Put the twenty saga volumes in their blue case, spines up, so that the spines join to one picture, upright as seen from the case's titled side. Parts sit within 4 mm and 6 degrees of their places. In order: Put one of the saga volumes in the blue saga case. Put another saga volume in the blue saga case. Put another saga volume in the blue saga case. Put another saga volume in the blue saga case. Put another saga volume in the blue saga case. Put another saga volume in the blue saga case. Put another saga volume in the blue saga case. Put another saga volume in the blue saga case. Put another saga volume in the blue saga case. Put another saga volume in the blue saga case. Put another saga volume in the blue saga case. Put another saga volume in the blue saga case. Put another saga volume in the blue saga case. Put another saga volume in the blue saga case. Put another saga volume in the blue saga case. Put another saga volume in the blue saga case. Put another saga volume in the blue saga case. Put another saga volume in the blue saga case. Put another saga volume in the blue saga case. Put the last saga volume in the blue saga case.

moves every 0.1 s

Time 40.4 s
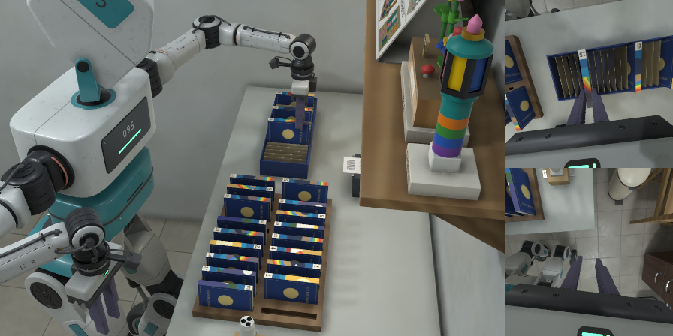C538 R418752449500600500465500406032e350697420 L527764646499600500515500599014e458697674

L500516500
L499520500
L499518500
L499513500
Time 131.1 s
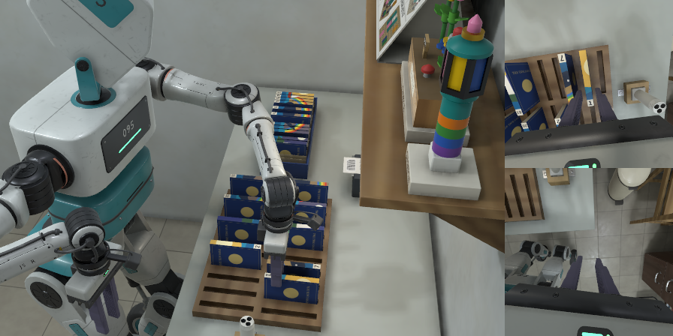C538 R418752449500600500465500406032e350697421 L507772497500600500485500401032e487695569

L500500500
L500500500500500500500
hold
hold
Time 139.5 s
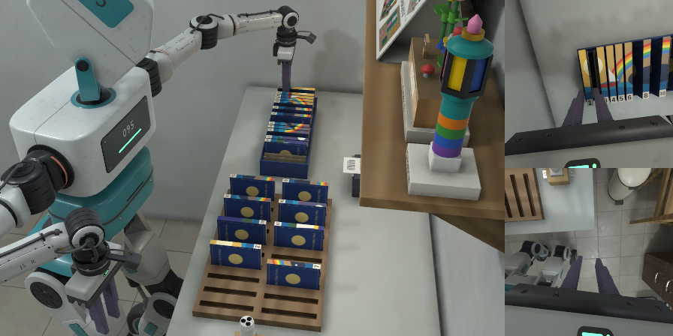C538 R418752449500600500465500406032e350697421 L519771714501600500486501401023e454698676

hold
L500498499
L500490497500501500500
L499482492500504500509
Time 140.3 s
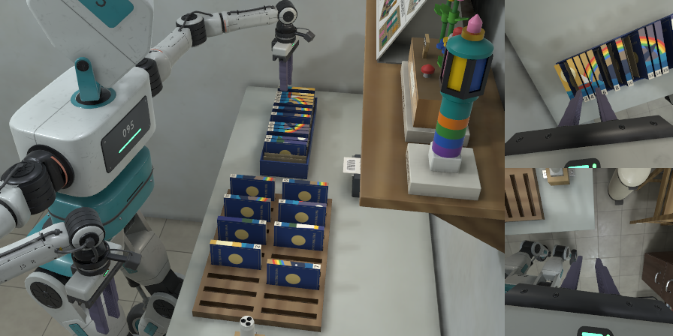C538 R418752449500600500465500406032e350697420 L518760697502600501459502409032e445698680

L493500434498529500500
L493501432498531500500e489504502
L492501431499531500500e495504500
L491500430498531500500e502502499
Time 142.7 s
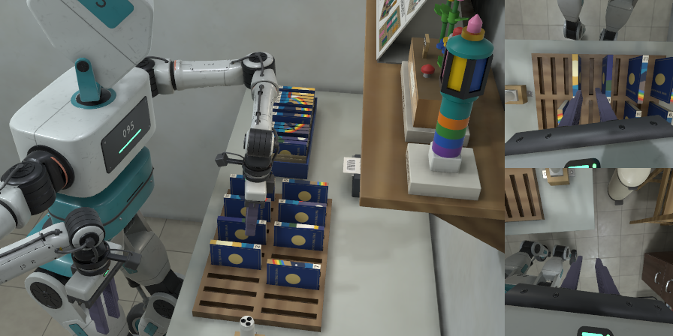C538 R419752449500600500465500406032e350697420 L489765529490599501503499600032e496693606

L495508471499515500500e498501468
Re499498500 L498504482499509500500e499503483
L500502492
hold
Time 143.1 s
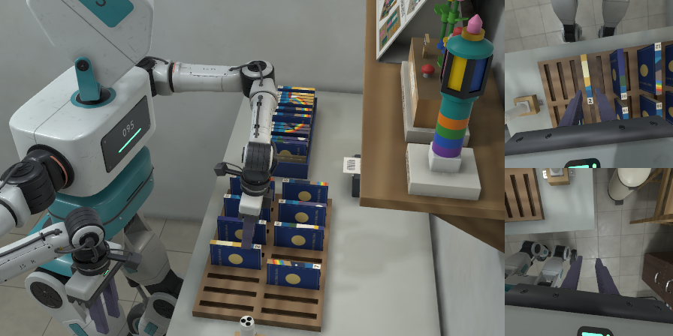C538 R418752449500600500465500406032e350697420 L488767522489599502515500599032e496694596

hold
hold
L500504500500500499500
L501510500
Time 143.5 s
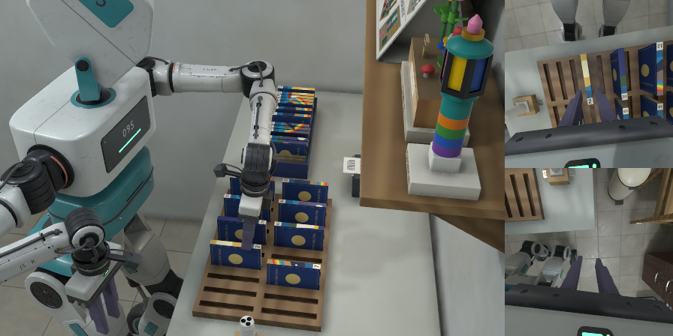C538 R418752449500600500465500406032e350697420 L488768522490599502515500599032e496694596

L501512500
L500510500
L499507500
L500504500
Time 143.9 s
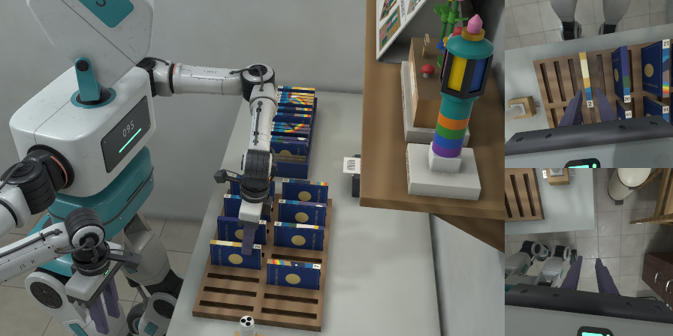C538 R418752449500600500465500406032e350697421 L489772522490599502515500599032e496697596

hold
hold
L500500500499500500468
hold
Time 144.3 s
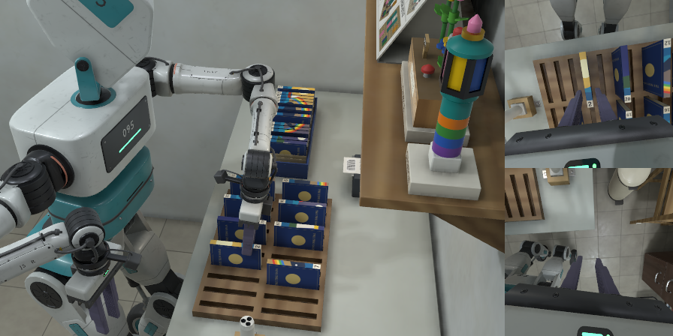C538 R418752449500600500465500406032e350697421 L489772522490600501515500599032e496697596

hold
hold
hold
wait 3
L500490500
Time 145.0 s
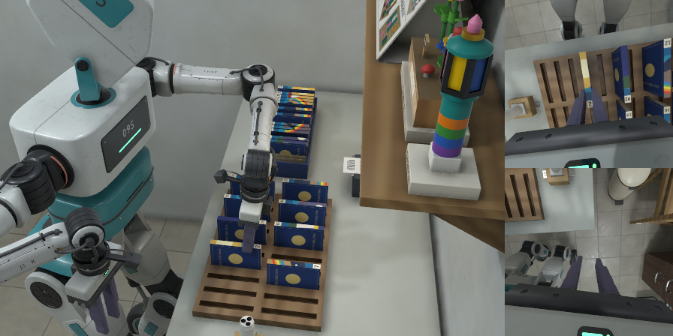C538 R418752449500600500465500406032e350697421 L489772522490599501515500599014e496697597

L500478500
L500461499
L500447501e498473501
L501443506501497500500e497469506
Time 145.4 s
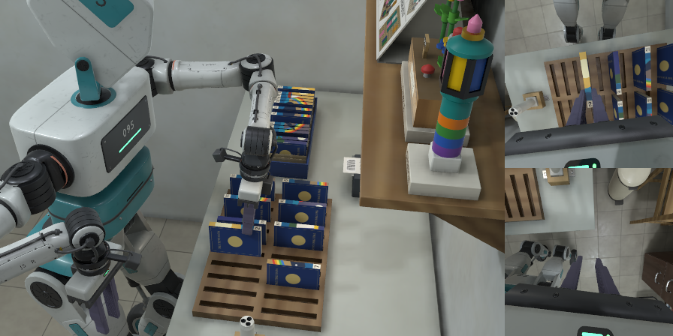C538 R419752449500600500465500406032e350697420 L489753523490600501514501599014e495689597

L501450514501493500500e497474513
L502468526500486500500e499484528
L504484538500480501500e499491543
L505494549500474501500
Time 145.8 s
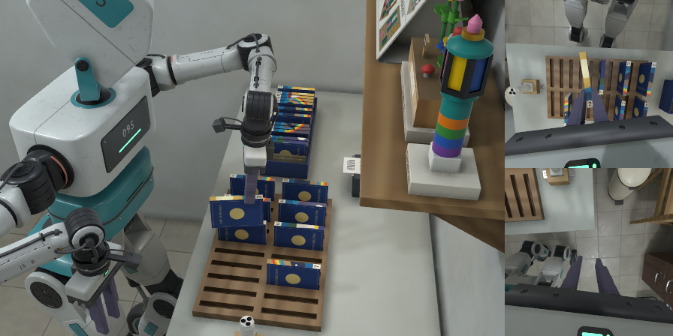C538 R419752449500600500465500406032e350697421 L490741536491600498490501599014e495681609

L506499555501471501500
L508500557501470501500
L509500558501469501500
L509500559501469500500e476504559
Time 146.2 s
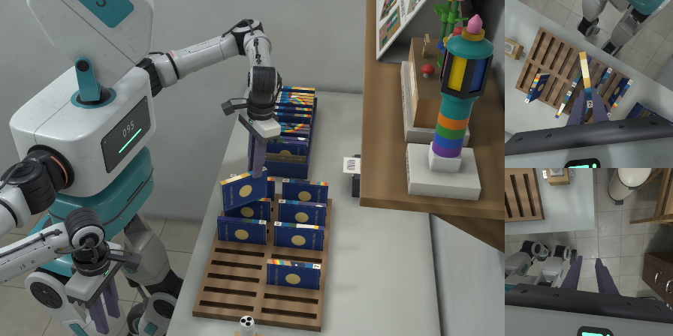C538 R419752449500600500465500406032e350697421 L494741561492599494446501584014e489683635

L510500559501469500500e471505557
L511500560500469501500e467509553
L512500560500469501500
L512500561501470500500
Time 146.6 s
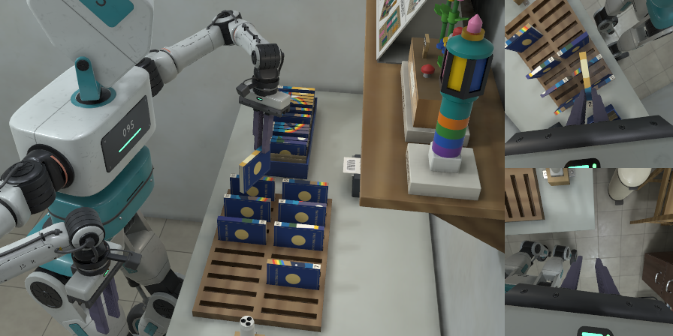C538 R419752449500600500465500406032e350697421 L498741587495599490414501551014e475687659

L512500562501470500500
L513500562501469501500
L514500563501469501500
L514500564501469500500
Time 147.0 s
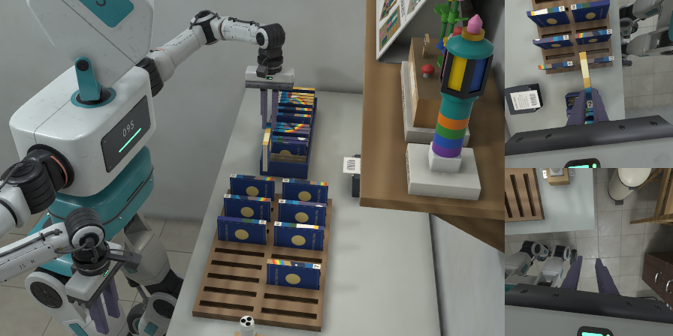C538 R419752449500600500465500406032e350697421 L504741614499599490400499506014e457694674

L513500565501469500500
L513499566501470500500
L514500567501470500500e474510510
L514500567501469500500e480510506
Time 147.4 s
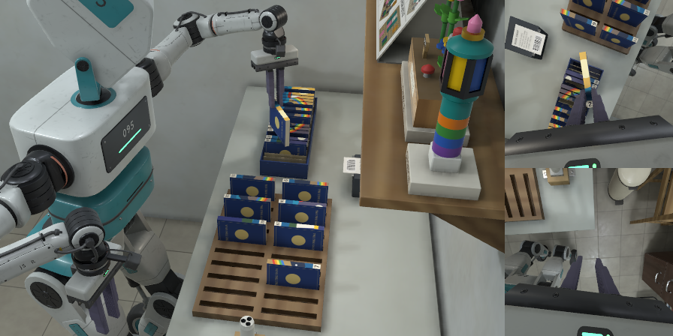C538 R418752449500600500465500406032e350697421 L509741643503599490408499460014e444698680

L513499568501469500500e485507504
L513499569501469499500e490505502
L512500570501469499500
L512500570501470500500
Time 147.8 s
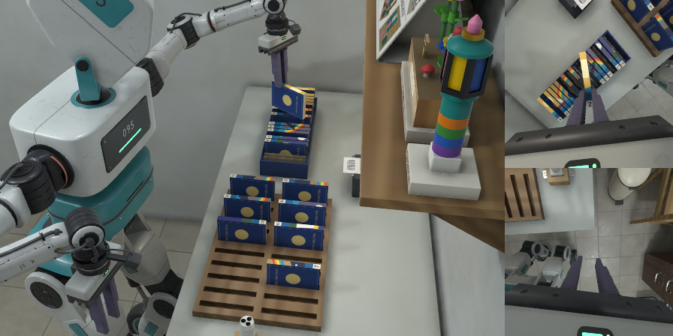C538 R419752449500600500465500406032e350697421 L514741673507599493436499423014e438701681

L512499570501470500500
L511499568501471499500
L510499564502473499500
L508500552502478500500
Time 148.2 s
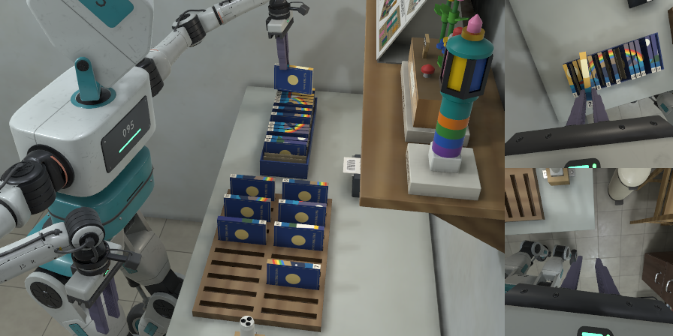C538 R418752449500600500465500406032e350697421 L517741702509600496474499404014e443699680

L506503537502484500500
L505510521502491499500
L504518509501496499500
L502526503
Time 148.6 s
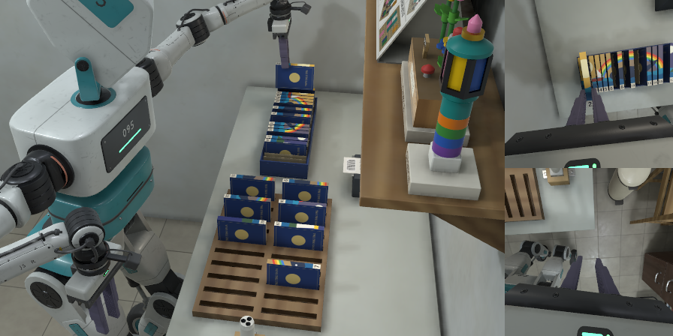C538 R418752449500600500465500406032e350697421 L518747710510600498486500401014e446697679

L501528500
L501522499
L500514499
L500506499
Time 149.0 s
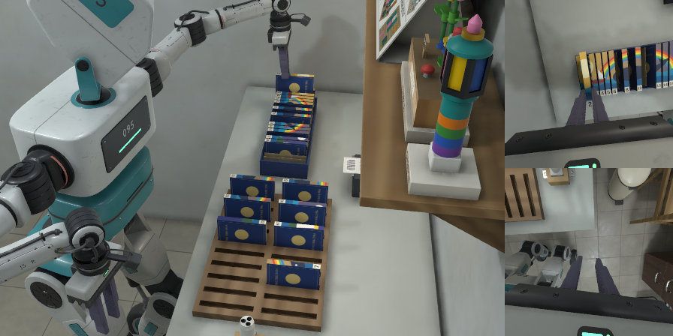C538 R419752449500600500465500406032e350697421 L518756710510600498486500401014e444698680

hold
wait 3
L501499500
hold
hold
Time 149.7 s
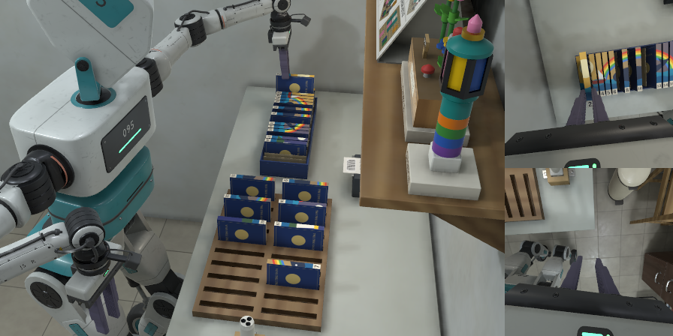C538 R419752449500600500465500406032e350697420 L519756710510600498486500401014e444698680

hold
L500501499
L501504499
L501507499
L500508499
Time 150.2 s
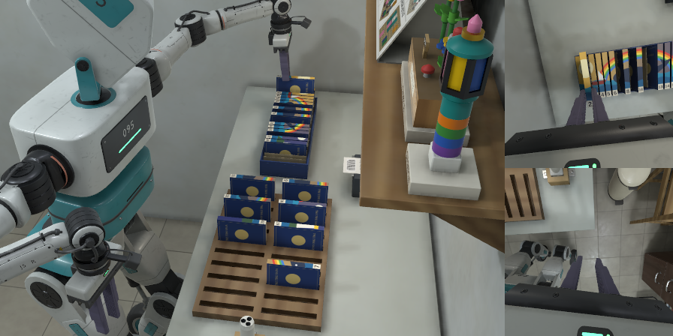C538 R419752449500600500465500406032e350697420 L519758709510600498486500401014e444698680

L500508500
L500507501
L500505500
L499504500
